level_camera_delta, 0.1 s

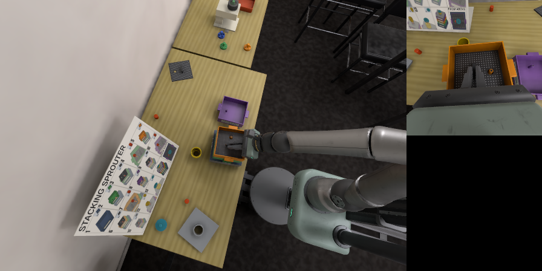R 152 780 193, -69 72 11, 17 0 99, 7. Base. Camera 906, 4 96 29, 100 -4 0

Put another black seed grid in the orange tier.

R501505501500500500493
